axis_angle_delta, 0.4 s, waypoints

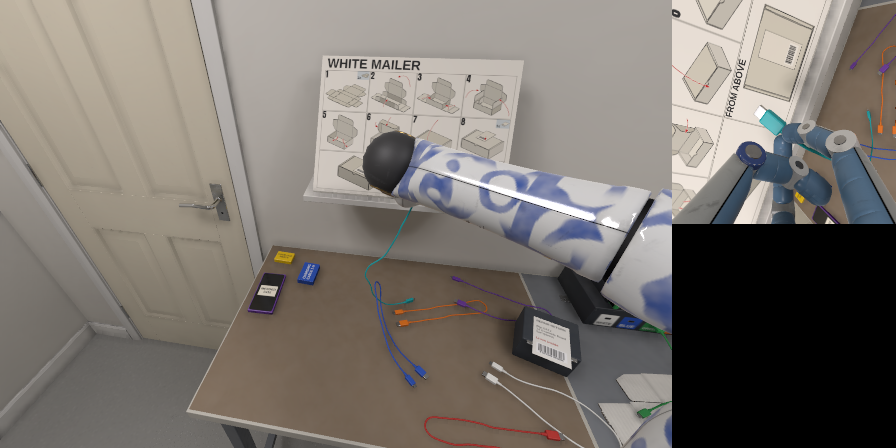R 567 90 424, 79 -25 -55, -52 19 -83, 12, tips 0 28 99, 5 4 143, -7 3 144. Base. Camera 26 166 720, 79 13 -60, 17 -99 0

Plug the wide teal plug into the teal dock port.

position: -1.1 -6.3 11.9; rotation: -0.18 -0.51 0.84 12.3; gripper: 0.0; thumb: 0.0 0.0 0.0; index: -0.6 -0.2 -0.3; middle: 0.4 0.1 -0.2
base: 0.0 0.0 0.0
